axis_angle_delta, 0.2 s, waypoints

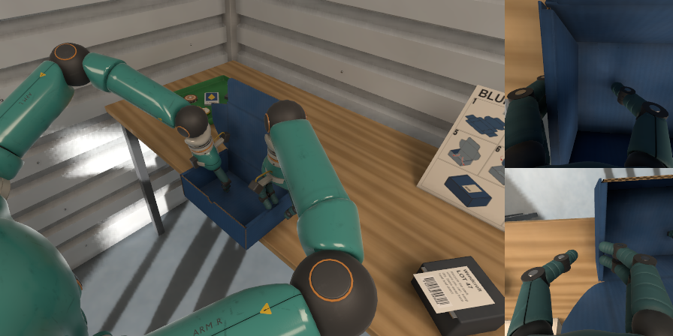R 571 -132 897, 4 2 -100, -2 100 2, 31, tips 0 -25 145, 12 23 145, -12 23 146. L 570 104 823, 26 7 -96, 0 -100 -7, 67, tips 0 42 145, 12 -42 147, -12 -42 147. Base. Camera 198 -435 1424, 52 55 -65, 73 -69 0

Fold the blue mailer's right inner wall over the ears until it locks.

right position: 0.1 -0.2 -1.1; rotation: -0.91 0.41 -0.04 0.7; gripper: 3.5; thumb: 0.0 0.0 0.0; index: 0.0 0.4 0.2; middle: 0.0 0.3 0.1
left position: -0.1 0.0 -1.3; rotation: 0.91 0.40 -0.10 2.1; gripper: 7.8; thumb: 0.0 1.1 0.1; index: 0.0 0.0 0.0; middle: 0.0 0.1 0.0
base: 0.0 0.0 0.0
